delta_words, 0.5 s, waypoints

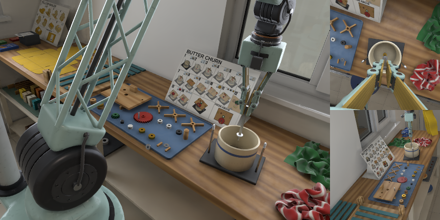R 320 466 789, 0 100 0, 86 0 -50, 8. Base. Camera 716, 3 53 85, 100 -7 0

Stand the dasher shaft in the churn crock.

R down 58 tipaway 0 close 8 B500501500
